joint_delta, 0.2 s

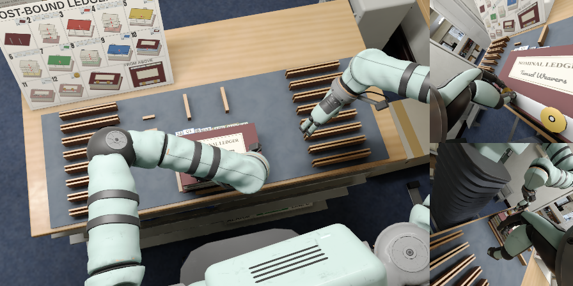R joints 81 78 -96 104 155 -68 -71, 376 -245 160, 0 0 -100, -35 94 0, 40, tips 12 13 104, 20 65 105, 5 65 105. L joints 86 19 -96 110 123 -135 -137, 323 43 95, -1 0 -100, -47 -88 0, 9, tips 28 -30 102, 20 -56 105, 3 -46 103. Torso joints 376. Base. Camera 57 90 1132, 32 -8 -95, -21 -98 1

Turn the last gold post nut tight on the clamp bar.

R499498500496502498499499t500500500i500501500m499500500 L499503504497493497495502t500502500i500499500m500499500 B500500500
